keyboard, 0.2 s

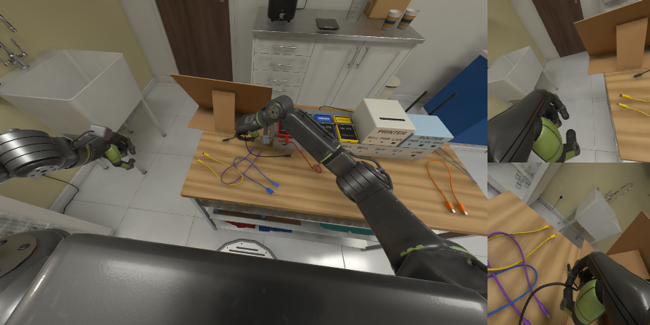R 9 511 444, 3 99 16, -96 -1 28, 0, tips 18 38 107, 20 52 108, 6 45 63, -10 43 56, -22 42 51. L -330 407 279, 24 97 7, 31 -1 -95, 9, tips 18 -29 107, 18 -64 108, 6 -43 74, -10 -40 66, -21 -39 60. Base. Head 7 57. Camera 603, 0 84 55, 100 0 0

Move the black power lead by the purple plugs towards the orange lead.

R> a2 r26 s4 L> x1
